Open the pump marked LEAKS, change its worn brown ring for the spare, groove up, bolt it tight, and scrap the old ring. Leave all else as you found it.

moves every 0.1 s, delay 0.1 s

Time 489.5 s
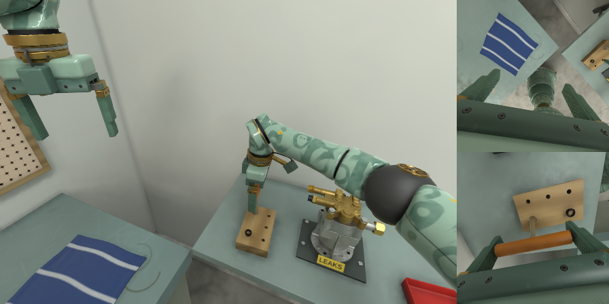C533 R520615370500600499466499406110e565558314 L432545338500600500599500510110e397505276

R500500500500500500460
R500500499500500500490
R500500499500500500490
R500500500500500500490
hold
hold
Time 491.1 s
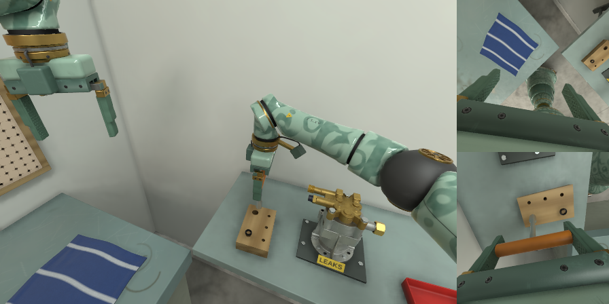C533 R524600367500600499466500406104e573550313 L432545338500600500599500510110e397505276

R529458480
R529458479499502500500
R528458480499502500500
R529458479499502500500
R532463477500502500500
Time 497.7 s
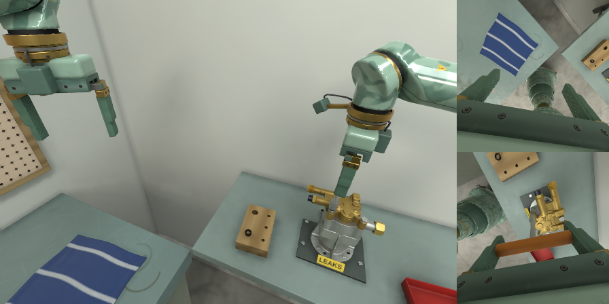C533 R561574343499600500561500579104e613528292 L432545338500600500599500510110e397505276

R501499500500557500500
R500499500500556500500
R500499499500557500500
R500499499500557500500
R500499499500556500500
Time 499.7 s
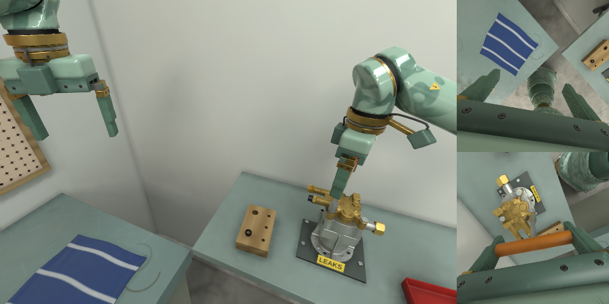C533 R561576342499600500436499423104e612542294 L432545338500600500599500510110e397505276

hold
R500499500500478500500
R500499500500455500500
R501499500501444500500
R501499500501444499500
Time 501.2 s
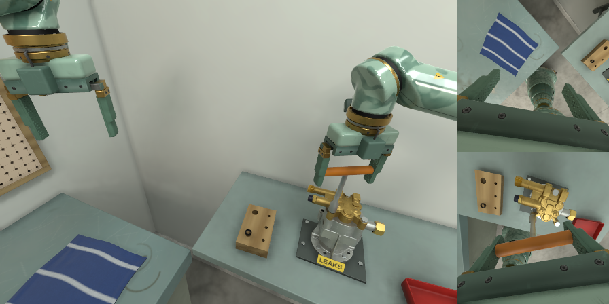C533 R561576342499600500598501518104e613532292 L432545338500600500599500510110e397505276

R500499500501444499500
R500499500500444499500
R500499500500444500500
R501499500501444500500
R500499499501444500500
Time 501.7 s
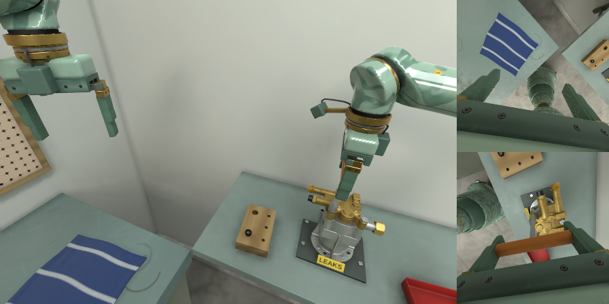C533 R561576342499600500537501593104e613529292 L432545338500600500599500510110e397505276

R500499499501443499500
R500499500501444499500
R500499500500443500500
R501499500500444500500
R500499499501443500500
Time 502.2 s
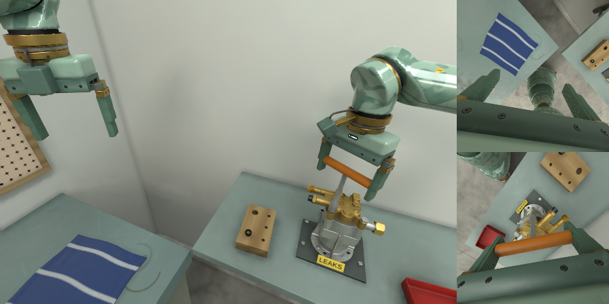C533 R561576342499600500432499573104e613525291 L432545338500600500599500510110e397505276

R500499499501445499500
R500498499501448499500
R500495500500467500500
R501492500500491500500
R500493500500521500500
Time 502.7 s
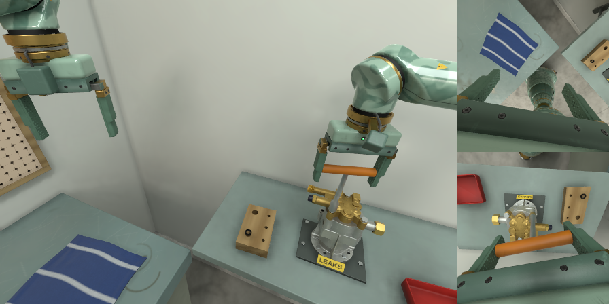C533 R561575342499600500401499513104e612523290 L432545338500600500599500510110e397505276

R500496499500543500500
R500499499500554500500
R500500500500556500500
R500499500500556500500
R500499499500556500500e500502501
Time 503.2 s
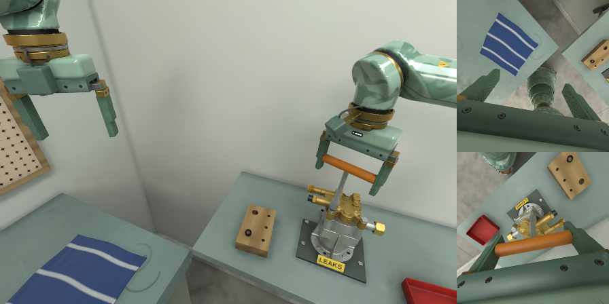C533 R561574342499600500450500586104e612525291 L432545338500600500599500510110e397505276

R500499499500557500500
R500499499500556500500
R500500500500556500500
R500499500500556500500
R500499499500556500500
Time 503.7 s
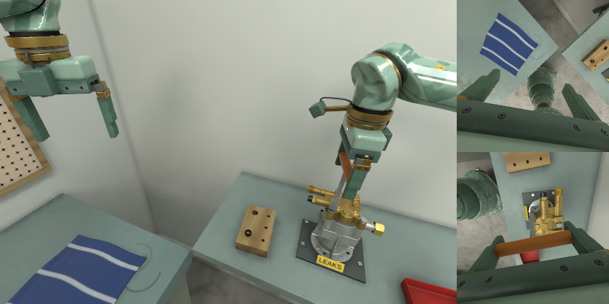C533 R561574343499600500538500592104e613527291 L432546338500600500599500510110e397505276

R501499499500556500500
R500499499500557500500
R500499500500557500500
R500499500500556500500
R500499499500556500500
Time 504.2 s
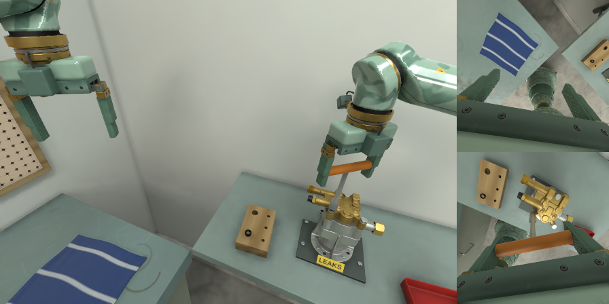C533 R561574343499600500599501515104e613531292 L432546338500600500599500510110e397505276

R500499499500557500500
R500499499500557500500
R500499499500557500500
R500499499500556500500
R500499499500556500500
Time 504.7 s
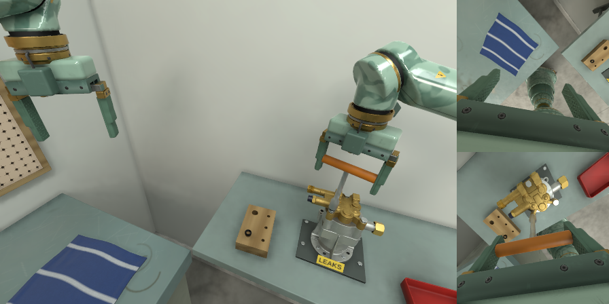C533 R561574342499600500556501417104e613535293 L432546338500600500599500510110e397505276

R500499499500557500500
R500499499499557500500
R500499499499557500500
R499499499500556500500
R499500499500552500500
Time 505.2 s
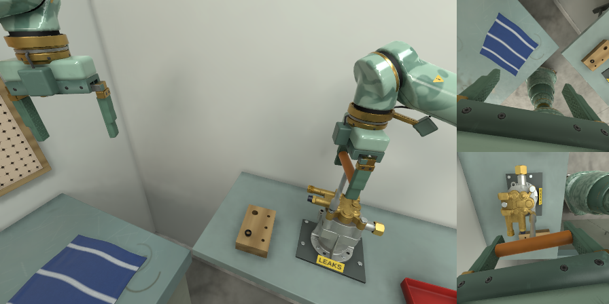C533 R561574342499600500467500405104e612539294 L432546338500600500599500510110e397505276

R499501499500534500500
R500503500
R500504499
R500504499500500500500
hold
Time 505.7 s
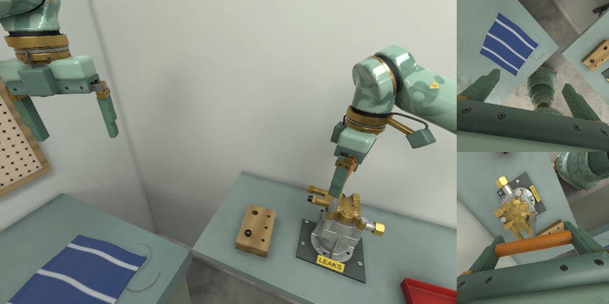C533 R561576342499600500433499426104e612542295 L432546338500600500599500510110e397505276

hold
hold
R500499500500477500500
R500499500500455500500
R501499500501445500500
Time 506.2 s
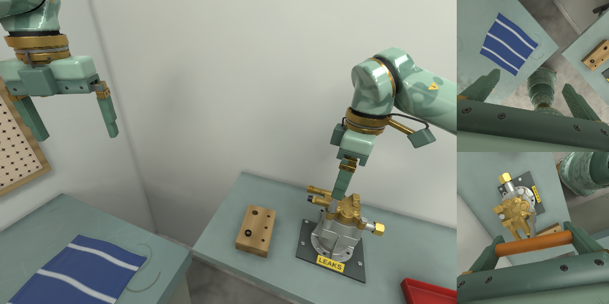C533 R561576342499600499450499413104e612542295 L432546338500600500599500510110e397505276

R501499499501444500500
R501499500501443500500
R500499500500444499500
R500499500500444499500
R500499499501444499500
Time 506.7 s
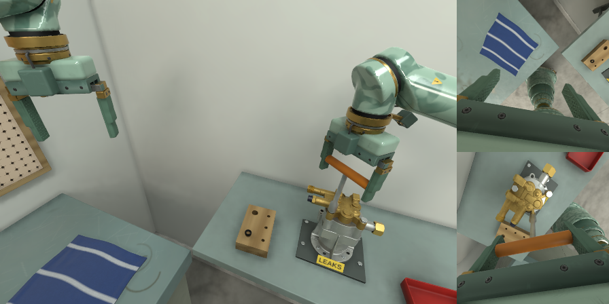C533 R561576342499600499557500418104e613536293 L432546338500600500599500510110e397505276

R501499499501444500500
R501499500500444500500
R501499500500444499500
R500499500501444499500
R500499499501443499500
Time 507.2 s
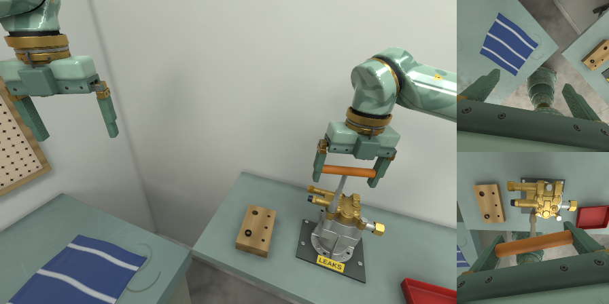C533 R561576342499600500600501505104e613532292 L432546338500600500599500510110e397505276

R501499500500443500500
R501499500500444500500
R500499500500444499500
R500499499501444499500
R500499499501444499500
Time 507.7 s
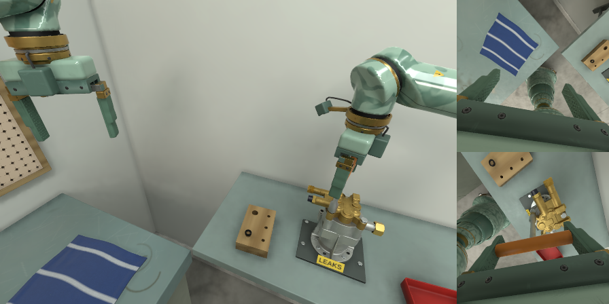C533 R561576343499600500556501583104e613529292 L432546338500600500599500510110e397505276

R501499499501444500500
R501499500500443499500
R500499500500443499500
R500499499500444499500
R501499499501443500500
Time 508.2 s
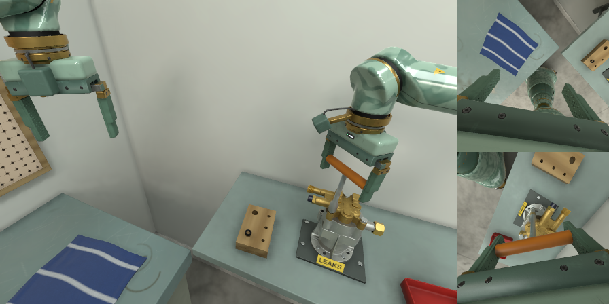C533 R561576343499600500459500591104e613526291 L432546338500600500599500510110e397505276

R501499499501444500500
R500499499500444499500
R500498499500446499500
R500495499500467499500
R501492499500491500500
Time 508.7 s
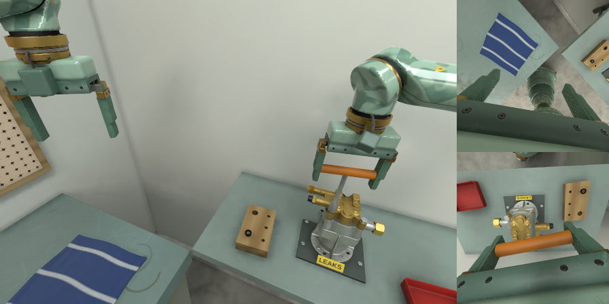C533 R561575342499600500401499515104e613523290 L432546338500600500599500510110e397505276

R501493499500521500500
R500496500500543500500
R499499500500554500500
R499500500500555500500
R500499500500556500500
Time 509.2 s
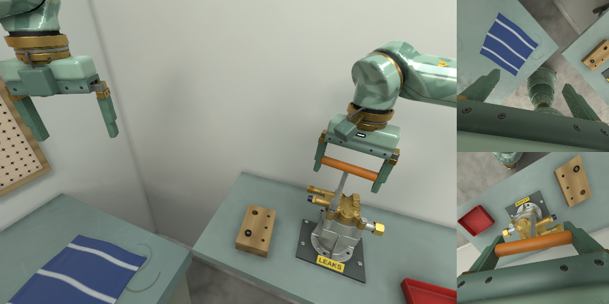C533 R561574342499600500434499575104e612524291 L432546338500600500599500510110e397505276

R501499499500556500500
R500499500500556500500
R500499499500555500500
R500499500500556500500
R500499499500556500500
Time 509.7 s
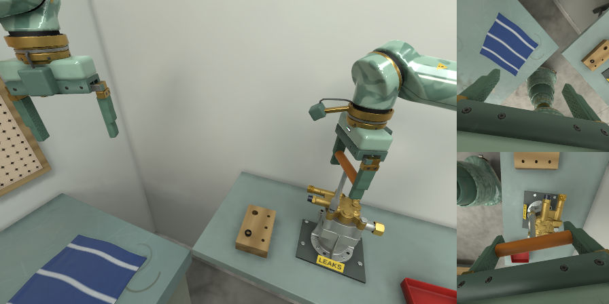C533 R561574342499600500519500598104e613527291 L432546338500600500599500510110e397505276

R500499499500557500500
R500499499500556500500
R501500500500556500500
R500499500500556500500e500504501
R500499499500557500500
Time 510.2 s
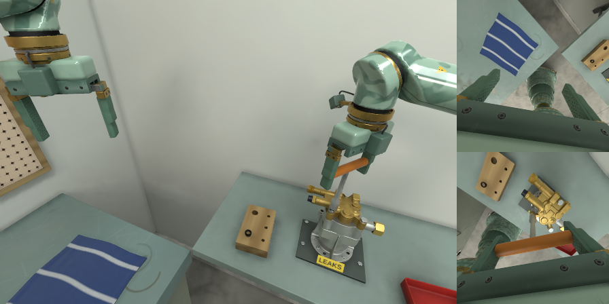C533 R561574343499600500597501525104e613531292 L432546338500600500599500510110e397505276

R500499499500557500500
R500499499500557500500
R500499499500556500500
R500499499500556500500
R500499499500556500500
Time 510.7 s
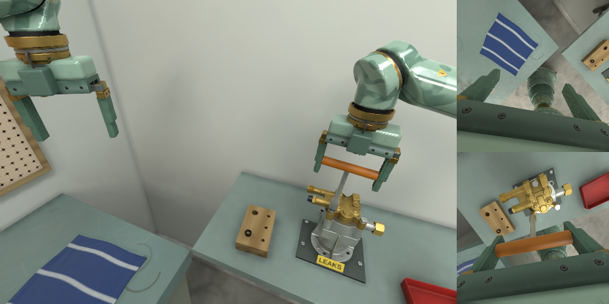C533 R561574342499600500572501430104e613534293 L432546338500600500599500510110e397505276

R500499499499556500500
R500500499499557500500
R499499499500556500500
R499499499500557500500
R499499499500556500500
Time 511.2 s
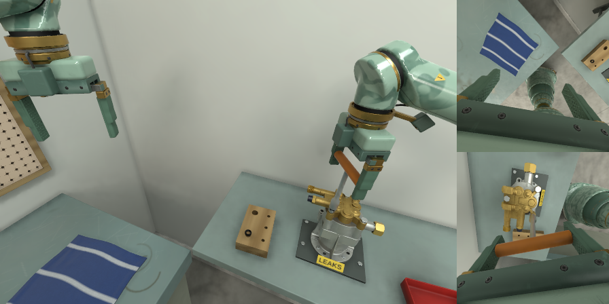C533 R561574342499600500488500401104e613538294 L432546338500600500599500510110e397505276

R500499500500553500500
R500501500500534500500
R500503499500513500500
R500504499
R500504499
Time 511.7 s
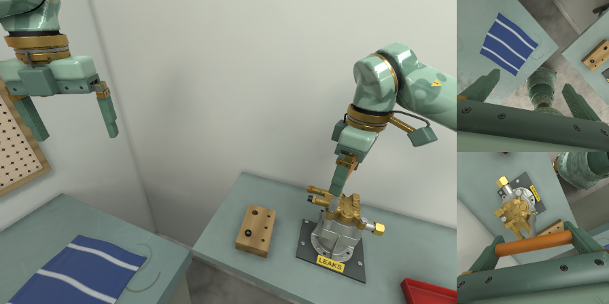C533 R561575342499600500433499426104e612542294 L432546338500600500599500510110e397505276

hold
hold
hold
R500499500500478500500
R500499500500455500500
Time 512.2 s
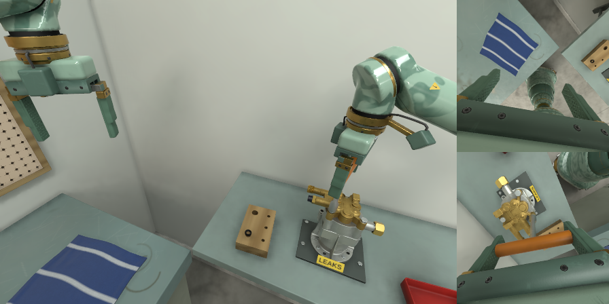C533 R561576342499600500435499424104e612542294 L432546338500600500599500510110e397505276

R500499500501445500500
R500499499501444499500
R500499499501444499500
R501499500500444500500
R501499500500444500500
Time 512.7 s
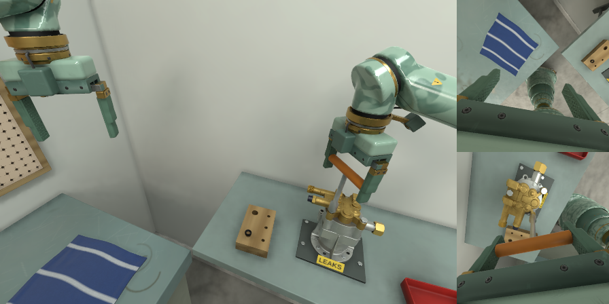C533 R561576342499600500529500404104e613538293 L432546338500600500599500510110e397505276

R501499500500444500500
R500499499501444499500
R500499499501443499500
R500499500500444499500
R501499500500444499500
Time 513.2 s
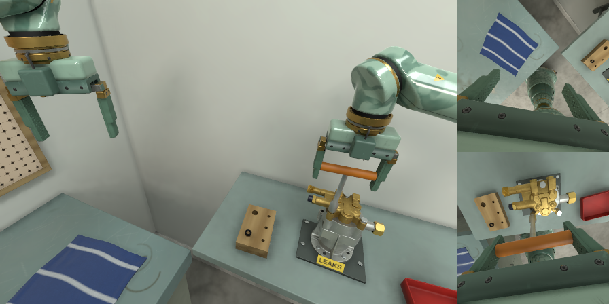C533 R561576342499600500599501484104e613533293 L432546338500600500599500510110e397505276

R501499500500443500500
R501499499500443500500
R501499499500444499500
R500499499501443499500
R500499499500443499500
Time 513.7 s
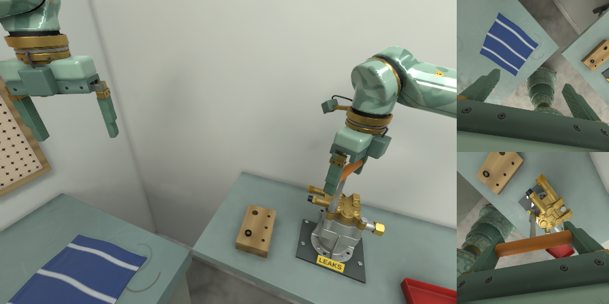C533 R561576342499600500565500576104e613529292 L432546338500600500599500510110e397505276

R501499500500443499500
R501499500500443499500
R501499499500444499500
R500499499501443499500
R500499499500443499500
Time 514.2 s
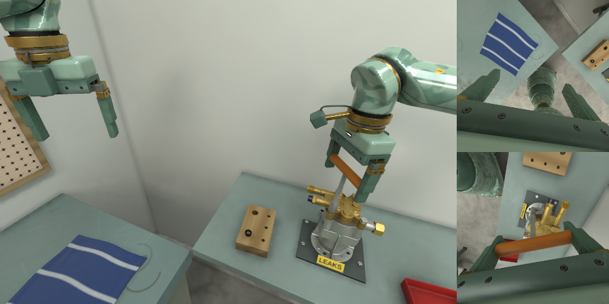C533 R561576342499600500468499595104e613526291 L432546338500600500599500510110e397505276

R501499500500444499500
R501499500500443500500
R501499499500443500500
R500498499501447499500
R500495499501467499500
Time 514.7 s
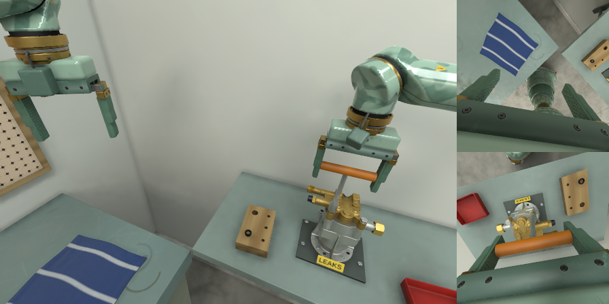C533 R561576342499600500403499524104e613524290 L432546338500600500599500510110e397505276

R500492499500491499500
R501493500500521500500
R500496500500543500500
R500499500500554500500
R500500500500556500500
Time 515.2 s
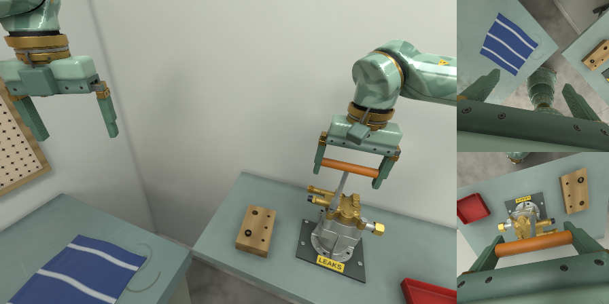C533 R561574342500600500420500560104e612524291 L432546338500600500599500510110e397505276

R500499499500556500500
R500499499500556500500
R500499499500556500500
R500499499500557500500
R500499500500556500500
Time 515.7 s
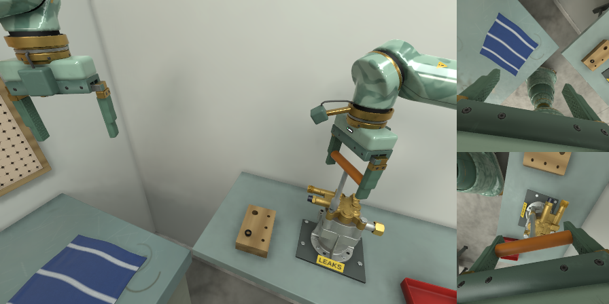C533 R561574342500600500510500600104e613527291 L432546338500600500599500510110e397505276

R500499500500556500500
R500499499501556500500
R500499499501556500500
R500499499500556500500
R500499499500557500500
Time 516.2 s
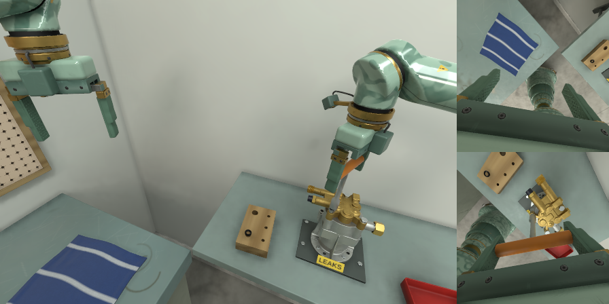C533 R561574343499600500590501544104e613530292 L432546338500600500599500510110e397505276

R500500499500556500500
R500499499500557500500e500504502
R501499499500557500500
R500499500500557500500
R500499499500557500500
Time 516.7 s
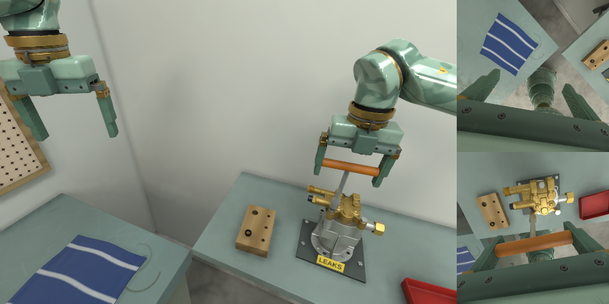C533 R561573342499600500584501446104e613533293 L432545338500600500599500510110e397505276

R500499499500557500500
R500499499500557500500
R499499499500556500500
R499499499500556500500
R499499499500557500500
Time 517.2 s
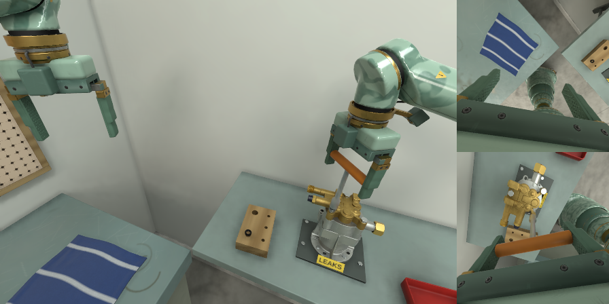C533 R561573342499600500498500400104e613537294 L432545338500600500599500510110e397505276

R500499500500556500500
R500500500500552500500
R500502499500533500500
R499503499500513500500
R500503499500502501500
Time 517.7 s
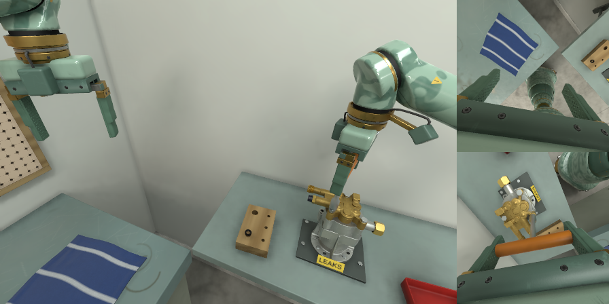C533 R561574342499600500433500426104e612541295 L432546338500600500599500510110e397505276

R500503500
R500502500500500500500
hold
hold
hold
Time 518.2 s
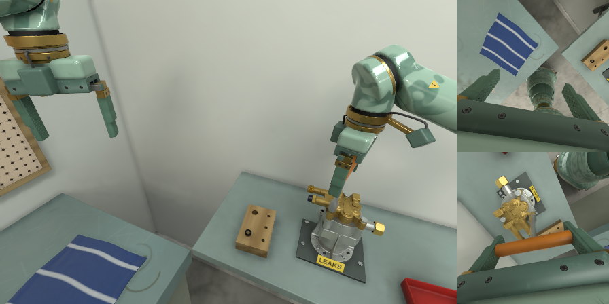C533 R561575342499600499433499426104e612541295 L432546338500600500599500510110e397505276

R500499499501478500500
R500499499501455500500
R501499500500444500500
R501499500500444500500
R500499500500444500500
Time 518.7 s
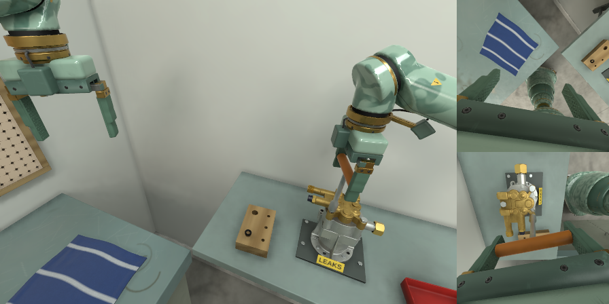C533 R561575342499600499498499400104e613538294 L432546338500600500599500510110e397505276

R500499500501444499500
R500499500501444499500
R501499500501444500500
R501499500500444500500
R501499500500443500500
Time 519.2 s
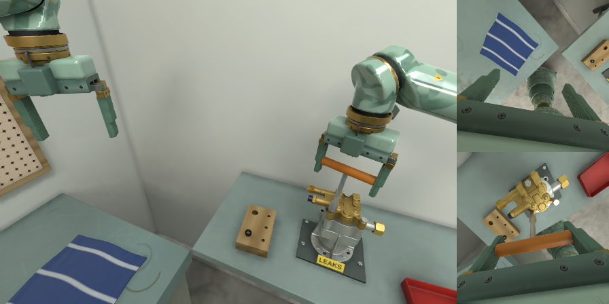C533 R561575342499600500578501437104e613535293 L432546338500600500599500510110e397505276

R500499500501443499500
R500499499501444499500
R500499500501444499500
R501499500500443500500
R501499500500444500500
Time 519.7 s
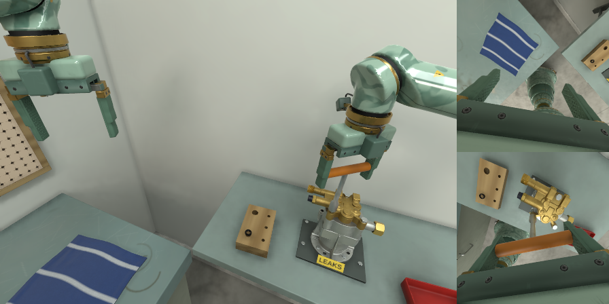C533 R561575343499600500590501544104e613530292 L432545338500600500599500510110e397505276

R501499500500443500500
R500499500501444499500
R500499499501443499500
R500499499501443499500
R501499500500444500500
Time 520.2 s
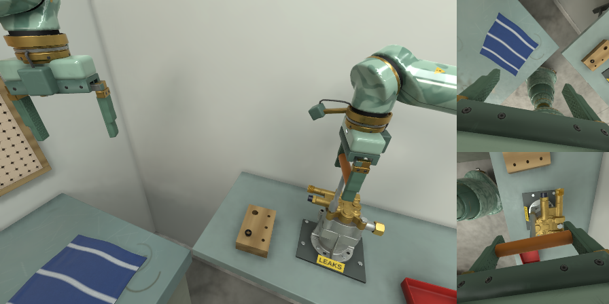C533 R561575342499600500519500598104e613528292 L432546338500600500599500510110e397505276

R501499500500444500500
R500499500500444499500
R500499499501443499500
R501499499501444500500
R501499499500444500500
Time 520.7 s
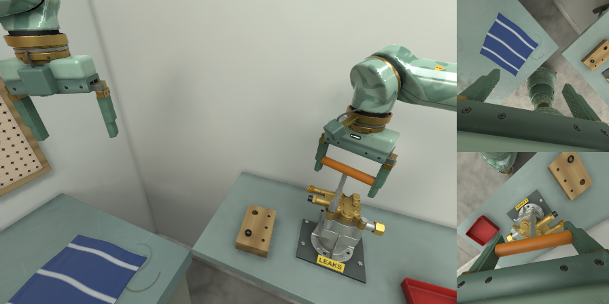C533 R561575342499600500426499568104e613525291 L432546338500600500599500510110e397505276

R500498499500447500500
R500494500500467499500
R500490499
R502491499500506500500
R506494497500515500500
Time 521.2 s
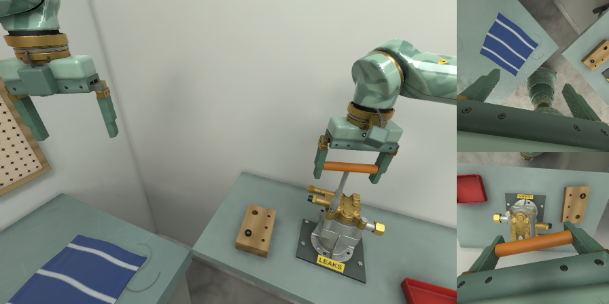C533 R561573342500600500401500515104e612522290 L432546338500600500599500510110e397505276

R517498491500519500500
R528499486500519500500
R534500483500519501500
R533501484500521500500
R520501489499534500500
